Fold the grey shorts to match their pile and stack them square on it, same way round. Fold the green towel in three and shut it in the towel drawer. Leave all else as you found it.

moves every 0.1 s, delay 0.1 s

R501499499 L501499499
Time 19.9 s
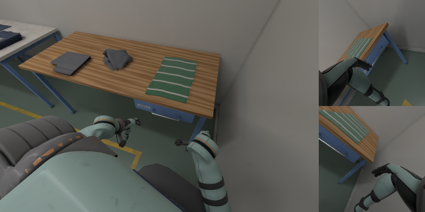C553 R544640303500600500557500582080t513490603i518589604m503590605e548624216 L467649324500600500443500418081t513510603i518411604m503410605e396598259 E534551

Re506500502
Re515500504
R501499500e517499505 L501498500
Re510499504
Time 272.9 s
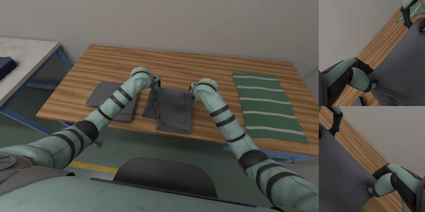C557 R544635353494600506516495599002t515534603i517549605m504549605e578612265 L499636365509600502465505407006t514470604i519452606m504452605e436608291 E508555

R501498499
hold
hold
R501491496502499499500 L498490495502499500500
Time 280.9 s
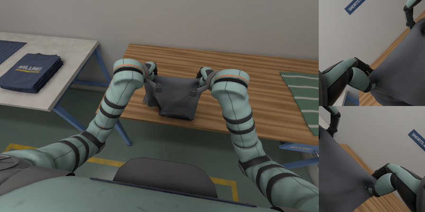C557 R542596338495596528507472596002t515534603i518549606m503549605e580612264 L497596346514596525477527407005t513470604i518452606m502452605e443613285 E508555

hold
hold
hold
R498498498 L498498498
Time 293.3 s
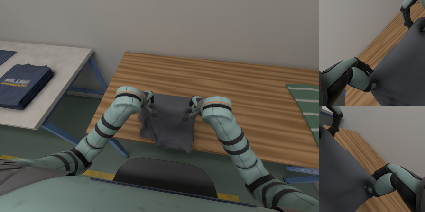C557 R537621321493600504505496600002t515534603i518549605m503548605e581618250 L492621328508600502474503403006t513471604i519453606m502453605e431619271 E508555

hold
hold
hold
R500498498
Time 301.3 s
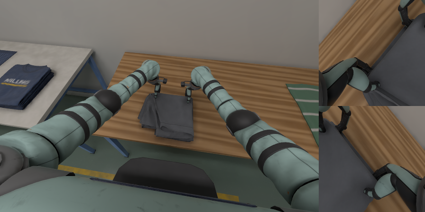C557 R544655359491587451501550587015t512525604i517553605m503553605e566591290 L498655368493586450474450417014t513474604i517446605m504447605e458587309 E508555

Rt501496500i501503500m500503500 L500497499t499503499i501496499m500497500
R500497499t501498500 Lt499503500i501496500m500498501
Rt501500500 Lt500503500i500499501
Rm500501500 Lt501495500m500501500
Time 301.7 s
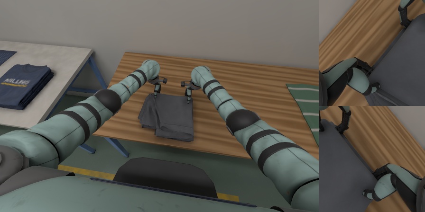C557 R544654359491587451501550587023t512521604i518557605m503556605e566591290 L498654368493586450474450417022t512477603i518442604m503443605e459587309 E508555

Lt502484496i499509498m500505498
Lt503474491i500515495m500508496
Lt503479492i500513496m500507497
Rt500497500i500502500m500503500 Lt502487495i500508498m500505499
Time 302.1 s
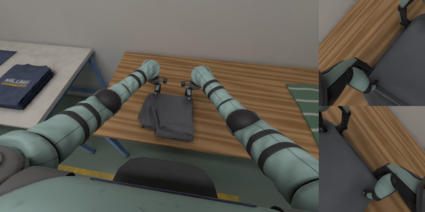C557 R544654359491587451501550587023t512521604i518558605m503557605e566591290 L498654368493586450474450417009t513468601i517447603m503446604e459587309 E508555

Lt501494498i499504499m500502500
Lt500506502i500498501m500497501
L500498499t500513503i500493502m500494502
R500498499 Lt500514502m500494501
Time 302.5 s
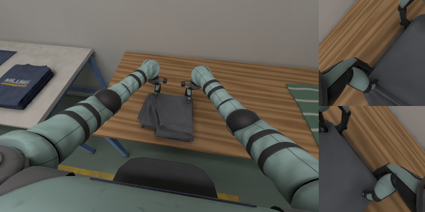C557 R544654359491587451501550587028t512519604i518560605m503559605e566590290 L498654368493586450474450417012t513470602i518445604m503445604e459587309 E508555

Rm500501500 Lt500513502i500494501
L499498498t500507501i500498500
Rm500501500 Lt500502500
Rt501499500i500502500m500502500 Li500499500m500498500
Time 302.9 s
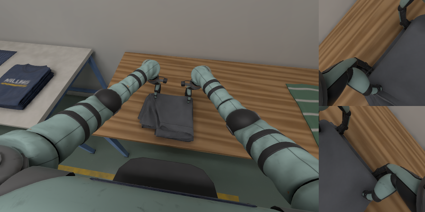C557 R544654359491587451501550587029t512518604i518560605m503560605e566590290 L498654368493586450474450417031t513483605i518439605m503440605e459587309 E508555

R500497500501500500500m500503500 L500497500501500500500i500499500
R500495503502500500500t500497500i500503500m500504500 L500495503503500499500t500501500i500498500m500498500
R501493506503500500500t500498500m500502500 L500493506503500499500
R502492507503500499500t500497500i500502500m500502500 L500492507503500499500t500503500i500498500m500498500
R502491508503500499500m500501500 L501490507503500499500i500498500
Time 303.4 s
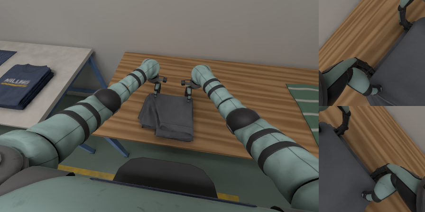C557 R544653361491588453501547588034t513517604i518563605m503563605e566589291 L498653371494588453473453416033t513483604i518438606m503438605e459586309 E508555

R502490507504500500500t500497500i500503500m500502500 L501489507504499499500i500498500m500498500
R502489506506501500500t500497500m500502500 L500489507506499499500t500503500i500497500m500497500
R503488504508501500500i500503500m500502500 L498488505508500498500
R504486503509501500500t500497500i500503500m500503500 L497487503509500498500t500504500i500497500m500497500
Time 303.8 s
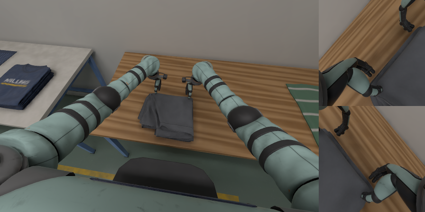C557 R545650366491591459502542591039t512514604i518565605m503565605e567588291 L499649375495591458473459413038t513486604i518435606m503435605e458585310 E508555

R504486502509501500500 L497486503509499498500t500502500
R505485501509500499500t500496500i500503500m500503500 L496485502508499498500t500504500i500496500m500496500
R505485500509500499500t500498500 L496485501508499497500t500502500i500498500m500498500
R505485498510501500500t500497500i500503500m500503500 L496485500510499497500t500503500i500497500m500497500
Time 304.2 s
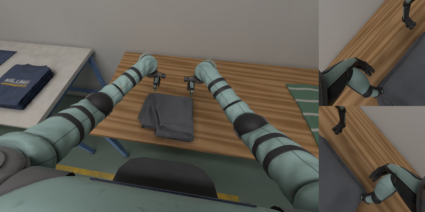C557 R547645368492595470503530595044t512511604i518568605m503568605e573593287 L498645377498595469473470408043t513488604i518433606m503433605e450591308 E508555

R505484497512501500500 L495484498511499497500
R506483495512501499500t500498500e518510486 L494483496512500497500t500502500i500498500m500498500
R506483494512501500500t500498500i500502500m500502500 L493483496512500497500t500502500i500498500m500498500
R507482493512501500500 L492482496512499497500t500502500
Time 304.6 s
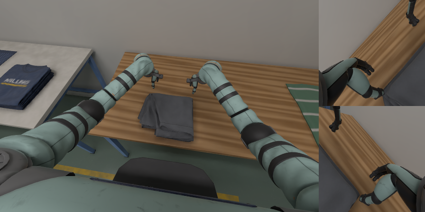C557 R549637367493599489505511599050t512508604i518571605m503571605e580598281 L496637378503599487473489404049t513492604i518429606m503429605e441596304 E508555

R508481492512501500500t501498500m500502500 L492481495512499497500t500502500i500498500m500498500
R509481491512501499500 L491481493511499497500
R508482491511500499500 L491482493511499497500e481506490
R504489493507500500500t500499500 L495489495507500498500
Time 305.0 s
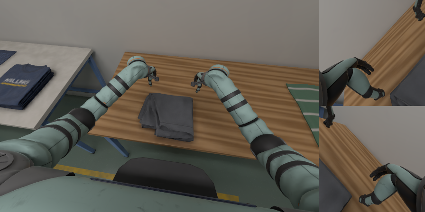C557 R553629365494599508506492599053t513506604i518572605m503573605e587603273 L492629376508600506474508404053t512493604i518427606m503427605e432601298 E508555

L498496498502500499500
hold
hold
hold
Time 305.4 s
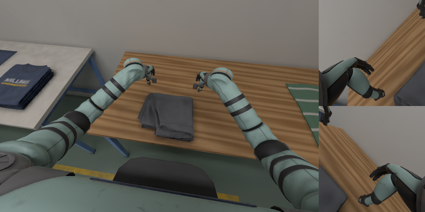C557 R554627364494599514506486599054t513506604i518572605m503573605e589604271 L491627376510599512475514404054t512494604i518427606m503427605e429602297 E508555

R500498499 B500497500
B499493500
B499488500
L503498498 B498483500
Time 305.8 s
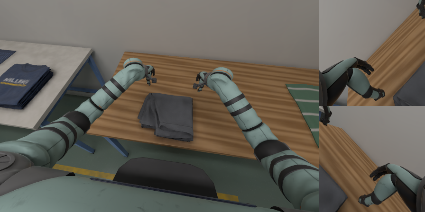C557 R554627364494599514506486599054t513506604i518572605m503573605e590604270 L492627376511599512475514404054t512494604i518427606m503427605e430602296 E508555

B497478500
B496473500
B496468500
B496463500
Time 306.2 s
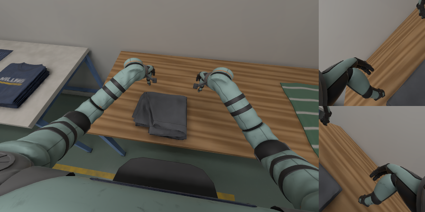C557 R554627364494599514506486599054t513506604i518572605m503573605e590604270 L492627376510599512475514404054t512494604i518427606m503427605e430602297 E508555

B495459499
B494455499
B494451500
B494447500
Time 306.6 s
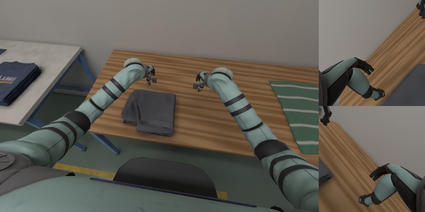C557 R554627364494599514506486599054t513506604i518572605m503573605e592604269 L492627376510599512475514404054t512494604i518427606m503427605e432602296 E508555

B493444500
B492441500
B492439499
B492436499
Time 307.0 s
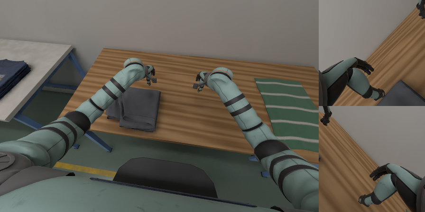C557 R554627364494599514506486599054t513506604i518572605m503573605e589604270 L491627376510599512475514404054t512494604i518427606m503427605e429602297 E508555

B492434500
B491431500
B491430499
B491429499
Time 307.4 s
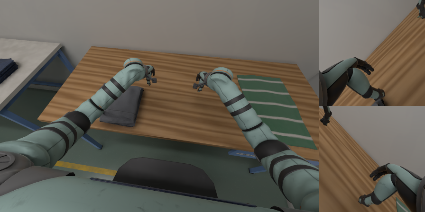C557 R554627364494599514506486599054t513506604i518572605m503573605e590604270 L491627376510599512475514404054t512494604i518427606m503427605e429602297 E508555

B491428500
B491428500
B491428499
B491429499
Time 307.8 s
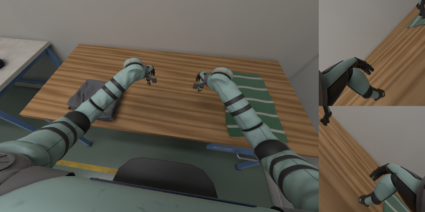C557 R554627364494599514506486599054t513506604i518572605m503573605e593604269 L491627376510599512475514404054t512494604i518427606m503427605e433602296 E508555

B491429500
B491429500
B491431500
B492433500
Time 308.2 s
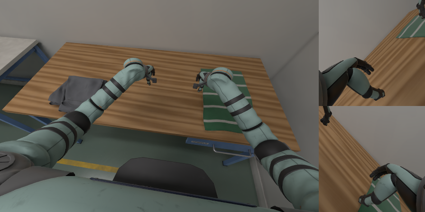C557 R554627364494599514506486599054t513506604i518572605m503573605e593604269 L491627376510599512475514404054t512494604i518427606m503427605e433602296 E508555

B492435499
B492437499
B493440500
B493443500
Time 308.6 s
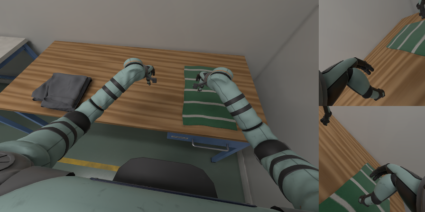C557 R554627364494599514506486599054t513506604i518572605m503573605e589604271 L491627376510599512475514404054t512494604i518427606m503427605e429602297 E508555

B493446499
B493450500
B494454500
B495458500
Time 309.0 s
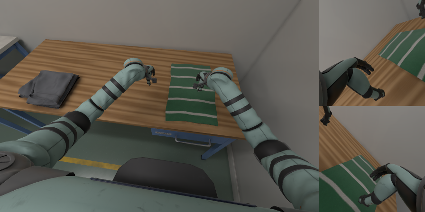C557 R554627364494599514506486599054t513506604i518572605m503573605e588604271 L491627376510599512475514404054t512494604i518427606m503427605e428602297 E508555

B495462500
B496467500
B497471499
R498498499 B497476499
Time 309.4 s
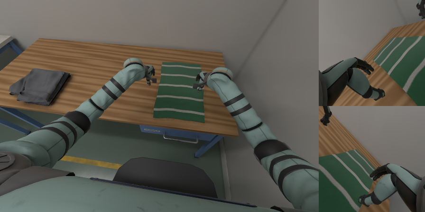C557 R554627364494599514506486599054t513506604i518572605m503573605e590604270 L491627376510599512475514404054t512494604i518427606m503427605e430602297 E508555

B497481500
B498486500
B499491500
hold
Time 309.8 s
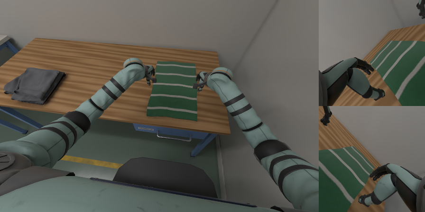C557 R554627364494599514506486599054t513506604i518572605m503573605e589604270 L491627376510599512475514404054t512494604i518427606m503427605e429602297 E508555

hold
hold
hold
hold
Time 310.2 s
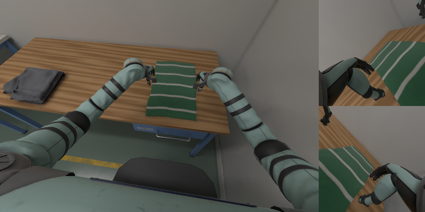C557 R554627364494599514506486599054t513506604i518572605m503573605e589604270 L491627376510599512475514404054t512494604i518427606m503427605e429602297 E508555

hold
R499506485t500501500m500499500 L499506483500499501500t500498500
R496514472499501499500t500502500i500498500m500498500 L497514468499498501500i500502500m500502500
R494516468499502499500t500506500i499496500 L497516464499498501500t500496500
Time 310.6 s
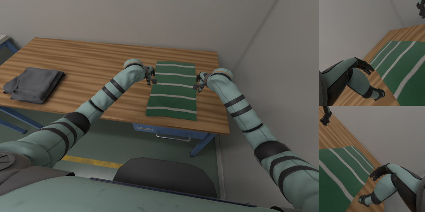C557 R554628361494599514506486599054t513506604i518572605m503573605e589605268 L491628373510599512475514404054t512494604i518427606m503427605e428603295 E508555

R494516470499502499500t500503500i500498500m500498500 L497516466499498501500t501489500i500506500m501504500
R496517473498501499500t500506500i500496500m500498500 L498517470499498501500t500499500i500500499m501500500
R497518477498501499500t500501500i500499500m500498500 L499517474499498502500t500492500i500505500m500504500
R497518480499501499500t500504500i500497500 L499517477499498502500t500503500i500501500m500501500
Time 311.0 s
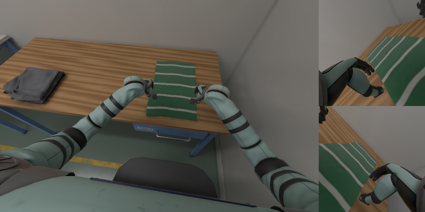C557 R552635350496599513509487599048t513510604i518569605m503571605e589612258 L490635360508599511478513403044t513487605i518431606m503430605e426611284 E508555

R497517482499501499500t500499500i500499500 L499517480m500502500
R498517484498501499500i500501500m500499500 L499517482499499501500t500504500
R498516486499501498500i500501500 L499517484499499502500
R498517488499501498500m500499500e500503491 L499517486499499502500e498503491
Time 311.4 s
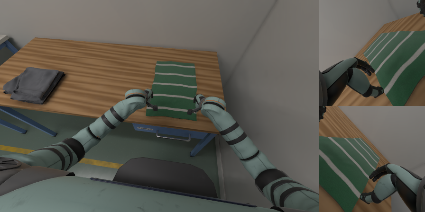C557 R550644341497599511510490599044t513511604i518567605m503569605e588615251 L489644350506599510480511403044t513489605i518432605m504432605e425615276 E508555

R498518489m500499500e500502493 L500517488500499502500e498503493
R498517491499501499500e499503494 L500517490500499502500
R499516493499501498500 L500516492
R500509496 L500509495499500501500
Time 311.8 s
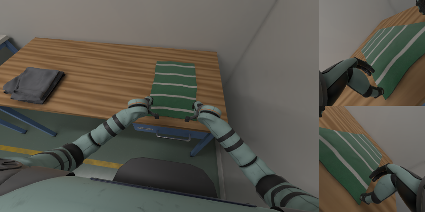C557 R550653336500600509511491599045t513511604i518568605m503568605e588617247 L489652345502600509482510402045t513489605i518432605m504432605e424616273 E508555

L500502498
L500499500500500500500
hold
hold
hold
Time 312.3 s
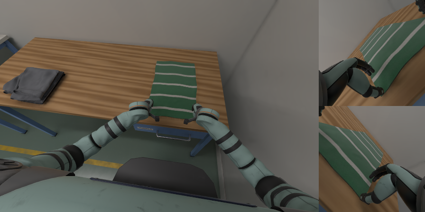C557 R550655336501600509512491599045t513511604i518568605m503568605e587617246 L489655344501600509482509402045t513489605i518432605m504432605e424617272 E508555

L500498498
R499498498
hold
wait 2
R500506499 L499505498
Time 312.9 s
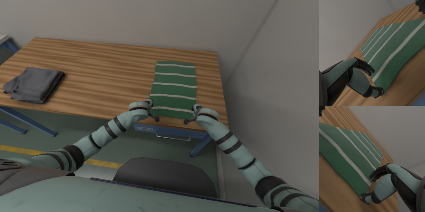C557 R549655335501600509512491599045t513511604i518568605m503568605e587617246 L489655343501600509482509402045t513489605i518432605m504432605e424617272 E508555

R500512498 L499512497
R500512498 L499513497
R500511498 L499511498
R500508498 L500508499
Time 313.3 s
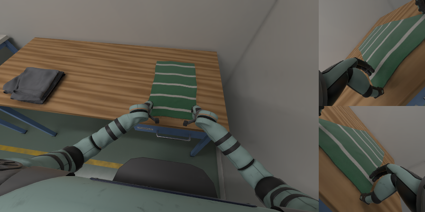C557 R549660335501600509512491599045t513511604i518568605m503568605e587617245 L488660343501600509482509402045t513489605i518432605m504432605e424617271 E508555

R500506499 L500506499
R500504499 L500504499
R500503499 L500502499
hold
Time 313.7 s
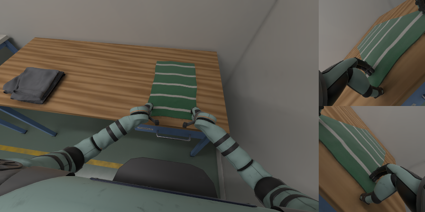C557 R550663335501600509512491599045t513511604i518568605m503568605e587618245 L488663343501600509482509402045t513489605i518432605m504432605e425618270 E508555

Rt500501500
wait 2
R500499500t500503500i500498500m500499500 L500499500t500497500i500502500m500501500
R500499501t500511499i500493499m500496499 L500499501t500489498i500507499m500504499
R500499501t501521496i499487498m500493498 L500499501t500495500i500504500m500505500
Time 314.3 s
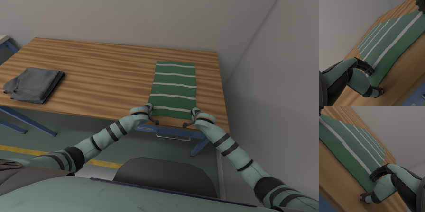C557 R550664335501600509512491599044t513511604i518568605m503568605e587618245 L488664343501600509482509402044t513489605i518433605m504432605e425618270 E508555

R500499502t502523495i499485498m500491498 L500499501t500492499i500505499
Rt502524492i499483496m500489498 L500498501t501485497i500511498m500507499
R500499501t502520493i500485496m500489498 L500498501t500498500i500504500m500504500
R501499501t501512496m500491499 L500498501t500497500i500502500
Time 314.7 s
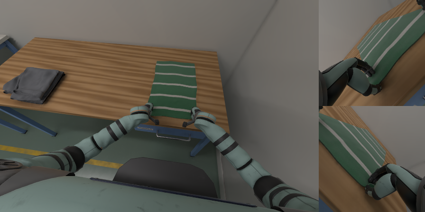C557 R550664336501600509512491599009t514534600i517552603m503559603e586617246 L488664343501600509482509402027t513479603i518440604m504437605e425617271 E508555

R501498501t500507498i500493498 L501499501t501488497i499508499m500506499
Rt500503500i500494499m500498501 L501499501t503475490i499517495m500510497
R500499501t499501500i500495499 L500499501t503474489i499518494m500511497
R500499501t499500501i500495500m500500501 L500499501t502482492i500513495m500509498
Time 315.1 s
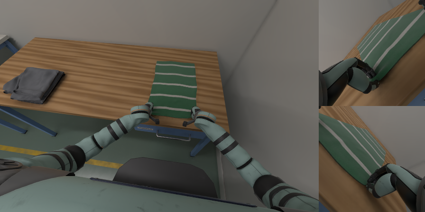C557 R550664337501600509512491599001t515537600i517551603m503550602e587617247 L489664344501600509482509402013t514470602i517447604m504443604e425617272 E508555

R500499501t500501500i500495499m500499500 L500499501i500513495
R500499501t500504499i500494498m500498500 L500498501t502482491i500515494m500507498
R500499501t500507498i500492498m500497500 L500499501t502482491i499516494m500507498
R501499501t502516493i499487495m501494498 L500499501t502481490i499517493m500508497
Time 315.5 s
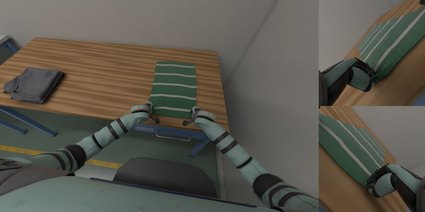C557 R550664337501600509512491599001t514536601i518549604m503550603e586617247 L489664345501600509482509402001t515463601i518450604m504449603e426617272 E508555

R501499501t502520490i499484493m501493497 L500499501t502480490i499518493
R500499501t503521489i499483492m500493497 L500499501m501508497
R500499501i499487494 L500499501t501479489i497518492
R500499501m500492497 L500499502t500478488m501509496
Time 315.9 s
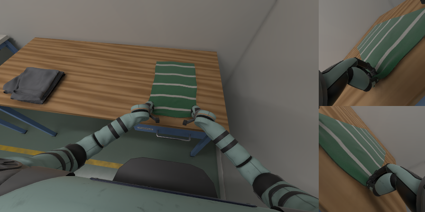C557 R550664338501600509512491599000t513541600i518543602m504548603e586617248 L489664346501600509482509402001t517464601i523451604m503451604e426617273 E508555

R500499501i499487494 Lt499477488m500509496
R500499501t504517491m501491497 Li491516493
Ri497488494
Rm501490496
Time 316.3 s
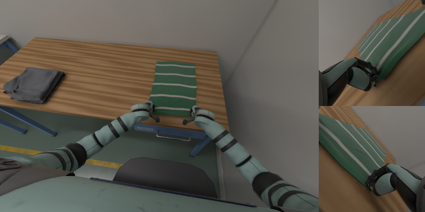C557 R550664339501600509512491599000t513543599i520541602m503547604e586617249 L489664347502600509482509402000t515463601i525452604m504452604e426617273 E508555

Lt502478488i493517492
Rt505517490i498488494 Li493518492m500509497
Rt505517490i499488494 Li495519491
Li497521490
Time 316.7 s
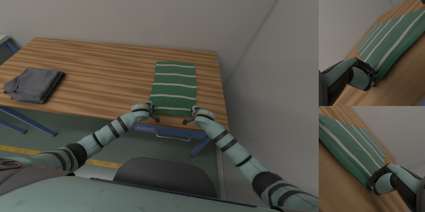C557 R550664339501600509512491599000t511543600i518540602m502547604e586617249 L489664347502600509482509402000t512462601i519450605m503452604e426617273 E508555

Rm502489496 Lt504477488m501509496
hold
R500499498t504511495i499493497m501492497
R500498497t502497501i500503501m500498499
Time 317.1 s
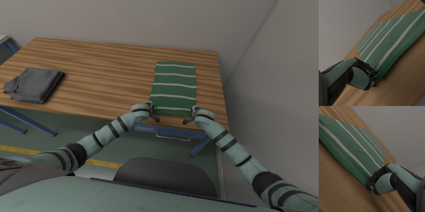C557 R550664339501600509512491599000t512543600i518540602m504547605e586617249 L489664347501600509482509402000t513462602i520451605m503453604e426617273 E508555

R500498496t501484504i501512503m500505500 Lt504477487
R500498496t501485505i500509503m500502500 Li496521490
R500498496501500500500t502478505i500514502m501507500
R499498496t501489502i499510501m500502499
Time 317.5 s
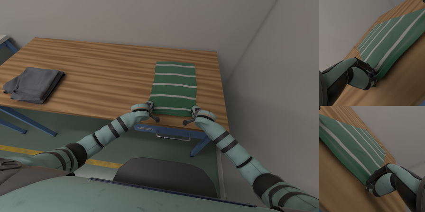C557 R550663338501600509512491599002t512534603i518547605m503551606e586617247 L489664347501600509482509402000t513462602i520451605m503452605e426617273 E508555

R499498497t501491500i499515500m501507499
R500498497t500500499i500508501m500502499 L500499500
R500498496t500496500i500511500m500506499
R499497496501500500500t500498500i500502500m500503500
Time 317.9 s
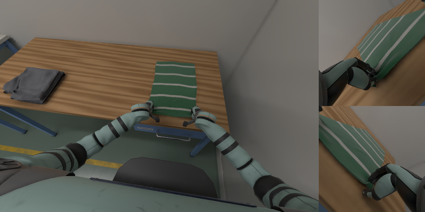C557 R550663336501600510512490599024t513522604i517561606m504557605e587617246 L489664347501600509482509402000t513462602i520451605m503452605e426617273 E508555

R499497497t500492500i500504499m500507500
R499498497t500490500i500504500m500508501
hold
Rm500504500
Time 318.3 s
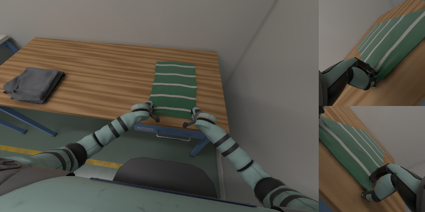C557 R550662335501599511512489599038t513514605i517566605m504565605e587618245 L489664347501600509482509402000t513462602i520451605m503452605e426617273 E508555

R500498499
hold
hold
R498499501499500500500
R496500502498500500500
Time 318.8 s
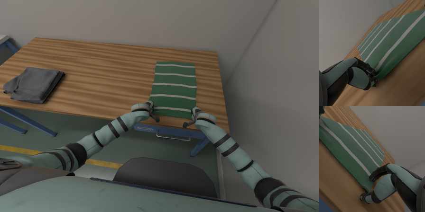C557 R550662335501599510512490599044t513511605i517567605m504568605e587618245 L489664347501600509482509402000t513462602i520451605m503452605e426617273 E508555

R496500503498500500500
R496499503498500500500
R498500502
R499501500
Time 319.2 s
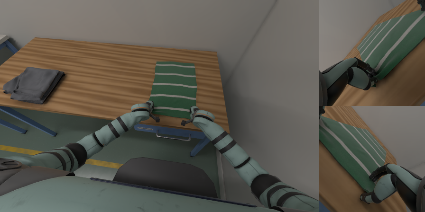C557 R548663337501600507512493599044t513511605i517567605m504568605e585618247 L489664347501600509482509402000t513462602i520451605m503452605e426617273 E508555

R500501499
R500501499
R500501499
R500501499t500502500i500498500m500498500
Rt500506500i500497500
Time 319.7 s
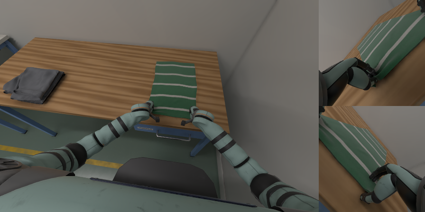C557 R548664337501600507512493599044t513511605i517567605m504568605e585618248 L489664347501600509482509402000t513462602i520451605m503452605e426617274 E508555

R500501500t501513498i500492499m500496499
R500501501t502523495i500487497m500493498
R500501502t502525494i500485497m500492499
R500500501t503527490i500482495m500489498
